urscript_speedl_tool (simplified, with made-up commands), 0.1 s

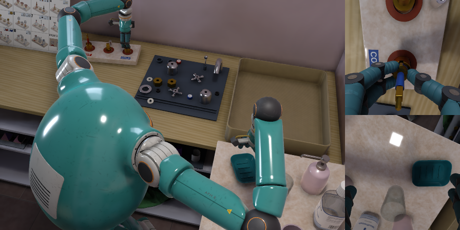R 255 933 677, -1 100 0, -19 0 98, 126, tips 0 -75 146, 12 74 147, -12 74 147. L -211 1111 1522, -2 100 -2, 14 2 99, 8, tips 0 13 144, 12 -13 146, -12 -11 146. Base. Camera 1187, 1 73 68, 100 -1 0

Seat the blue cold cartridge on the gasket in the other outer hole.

right: speedl(in_tool([0.000, 0.000, 0.000, 0.00, 0.00, 0.00]), a=5)
right: rq_move(0)
right: set_thumb([0.000, 0.000, 0.000])
right: set_index([0.000, 0.000, 0.000])
right: set_middle([0.000, 0.000, 0.000])
left: speedl(in_tool([0.000, 0.000, 0.000, 0.00, 0.00, 0.00]), a=5)
left: rq_move(255)
left: set_thumb([0.000, 0.077, 0.049])
left: set_index([0.000, -0.058, 0.039])
left: set_middle([0.000, -0.059, 0.039])
set_base([0.000, 0.000, 0.00])
